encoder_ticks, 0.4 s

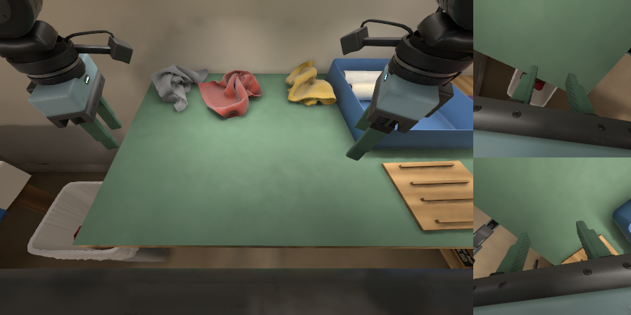R joints 136 52 -82 121 107 -102 12, 426 -220 163, 0 0 -100, 86 -51 0, 70. L joints 132 53 -80 117 102 -102 -9, 450 241 149, 1 0 -100, -97 -26 0, 43. Torso joints 312. Base. Head 0 55. Camera 215 0 401, 57 0 -82, 0 -100 0
3598,2634,1120,3419,3262,892,2186,70,3548,2654,1139,3379,3212,884,1941,43,312,0,0,2048,2048,2674

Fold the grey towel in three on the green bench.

3598,2635,1120,3419,3262,892,2185,70,3542,2632,1133,3351,3181,904,2065,47,312,0,0,2048,2047,2674
